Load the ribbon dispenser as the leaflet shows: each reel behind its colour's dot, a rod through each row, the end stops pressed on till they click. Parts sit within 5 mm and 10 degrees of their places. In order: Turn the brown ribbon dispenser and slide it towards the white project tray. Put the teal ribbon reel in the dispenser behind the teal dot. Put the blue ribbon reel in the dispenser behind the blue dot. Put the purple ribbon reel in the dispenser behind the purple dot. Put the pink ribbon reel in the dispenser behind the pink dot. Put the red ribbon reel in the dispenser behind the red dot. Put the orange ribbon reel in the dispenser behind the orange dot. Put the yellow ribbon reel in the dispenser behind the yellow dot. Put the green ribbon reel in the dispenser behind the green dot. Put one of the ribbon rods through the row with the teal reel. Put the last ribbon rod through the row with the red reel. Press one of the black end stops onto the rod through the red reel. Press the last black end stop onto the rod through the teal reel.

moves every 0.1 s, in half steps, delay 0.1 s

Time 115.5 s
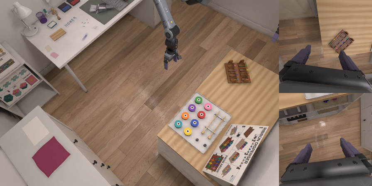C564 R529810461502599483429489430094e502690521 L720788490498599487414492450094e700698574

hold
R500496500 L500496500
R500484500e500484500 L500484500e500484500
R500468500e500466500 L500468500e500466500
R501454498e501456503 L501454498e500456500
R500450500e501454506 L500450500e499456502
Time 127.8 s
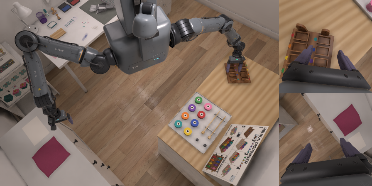C564 R350785342495599484406489467094e351665408 L660856465497584446400499504082e608740485

L500528500501500498460
L500514500501500498460
hold
L497504501501500503460
L493504500501500503460
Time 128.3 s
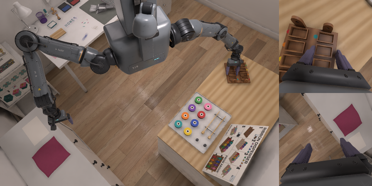C564 R350785342495599484406489467094e351665408 L660863465498584446400500504061e604750482

L493504500500500500490
L493504500499500502490
L493504500499500502490
hold
hold
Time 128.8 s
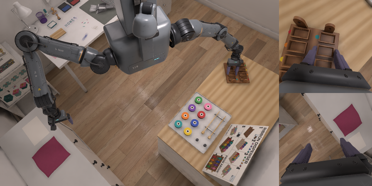C564 R350785342495599484406490467094e351665408 L660863465498584446400500505057e603751482

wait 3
L494504498502498501500
L493504496502496501500
L491504485499488502500
L489504473499480502500
L486504460499472502500
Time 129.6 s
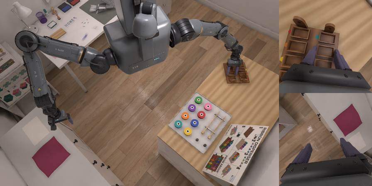C564 R350785342495599484406490467094e351665408 L659863464500584446400500501057e605748483

L482502450499466502500
L482502447499462502500
L486500448499462502500
L488500452497462501500
L492500454497462501500
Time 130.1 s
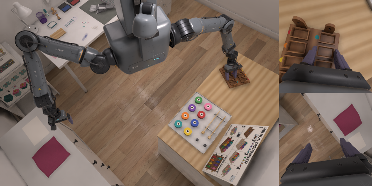C564 R350785342495599484406489467094e351665408 L656864453516584449405500470057e610736484

L492498457497460501500
L493498460497462501500
L495500463499462502500
L500498467499462502500
L499498468499462502500
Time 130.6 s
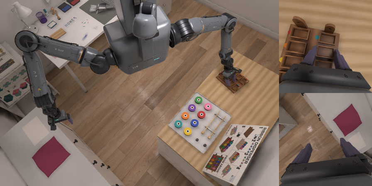C564 R349785342495599484406489467094e351665408 L655864442534584458422500438057e612733483

L499500473498462499500
L501500477498462499500
L503498478497460501500
L503500478500462500500
L503500481500462500500
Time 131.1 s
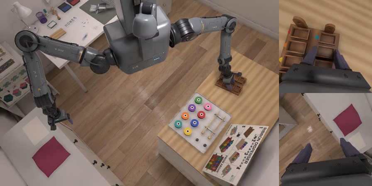C564 R349785342494599484406489467094e351665408 L655864435547584473450500414057e612734481

L504498483500462500500
L504498486498462499500
L507500490498462499500
L505500492500462500500
L504498493500462500500
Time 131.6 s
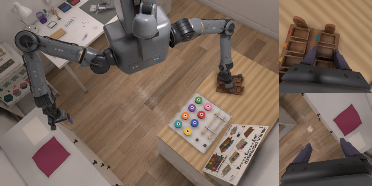C564 R349785342495599484406489467094e351665408 L656864431554584491484500401057e611739479

L507498497498462499500
L507498500498462499500
L504500498500464500500
L504500498500472500500
L503500499500478500516
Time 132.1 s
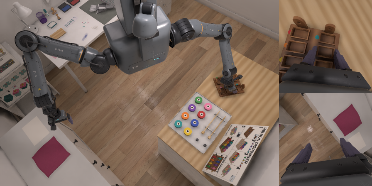C564 R349785342495599484406489467094e351665408 L657864431553584511520500402057e608747476

L502500501500486500500
hold
hold
hold
hold
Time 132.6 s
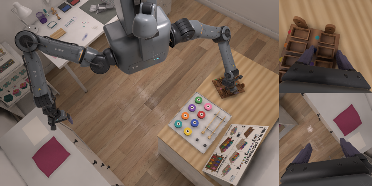C564 R349785342495599484406489467094e351665408 L658864431552584516530500405073e607750475

hold
L500496500500498500500
L500490500
L498472499497500501500
L495456497495498504500
L485444490492496509500
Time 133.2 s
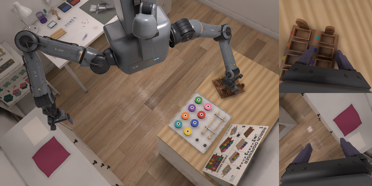C564 R349785342495599484406489467094e351665408 L657859431551584516531499405073e608748476

L467444481488496511500
L443458470486494515500e507470514
L423478457482492520500
L407496449483492522500
L402502445483492522500
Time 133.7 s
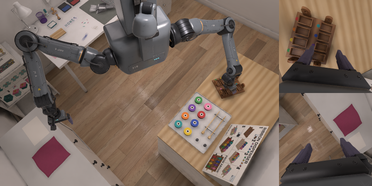C564 R349785342495599484406489467094e351665408 L643849422538592506537491408073e611738480

L397504442480490523500
L399504443482490524500
L399504443482490524500
L399502443482490524500
L397502445484492525500
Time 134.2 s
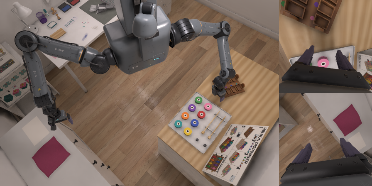C564 R349785342495599484406489467094e351665408 L614849407517598492548484414073e607746480

L399502443485492526500
L396502444485490526500
L399502443485490526500
L397500445485490526500e462552489
L399500443487490527500
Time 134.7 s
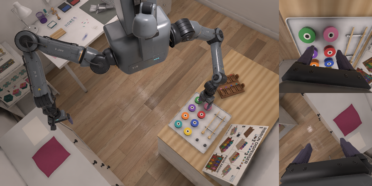C564 R349785342494599484406489467094e351665408 L586850391495597478560486421073e599758478

L397500445488492526500
L399498443488492526500
L397500445489490528500
L399504446490492527500
L407510449490494522500
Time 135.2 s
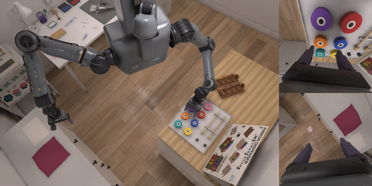C564 R349785342494599484406489467094e351665408 L557850375473590466569494428073e588772473

L414516453492494519500
L431520462496496514500
L451518473496498509500
L473512487
L487506494499498502500
